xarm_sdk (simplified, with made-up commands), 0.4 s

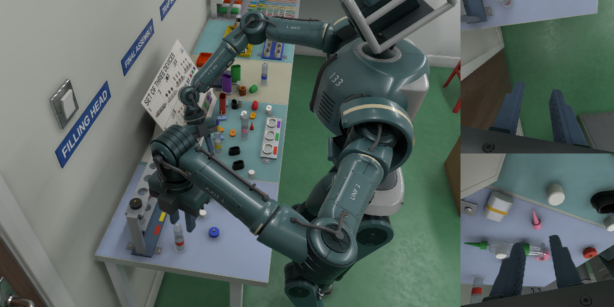R 470 -27 83, -32 39 -86, -77 -64 0, 29. L 418 418 326, 0 0 -100, -93 35 0, 30. Base. Camera 243 897 991, 11 -72 -69, -99 -16 0
right.set_servo_cartesian([470.4, -27.0, 83.2, 179.8, 30.2, -50.6])
right.set_gripper_position(225)
left.set_servo_cartesian([418.3, 418.3, 325.7, -180.0, 0.0, -110.8])
left.set_gripper_position(233)
base.move(0.0, 0.0, 0.0)

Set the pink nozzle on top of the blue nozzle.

right.set_servo_cartesian([450.4, -1.5, 40.9, 179.1, 30.3, -51.8])
left.set_servo_cartesian([418.3, 418.4, 325.6, -180.0, 0.0, -110.8])
